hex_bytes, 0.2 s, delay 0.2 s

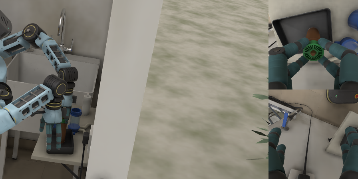R -178 867 1389, 0 100 0, -40 0 92, 112, tips 19 -66 131, 19 66 131, -19 66 131, -19 -66 131. L -164 939 1674, 0 100 0, 0 0 100, 15, tips 19 16 130, 19 -15 131, -19 -16 130, -19 16 130. Base. Camera 1913, 7 40 91, 98 -17 0

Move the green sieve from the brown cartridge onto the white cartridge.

8008008008008008000008008008008008008008008008008008008007E88456A0800800800FFF800800800800800800800800800800800800800800800
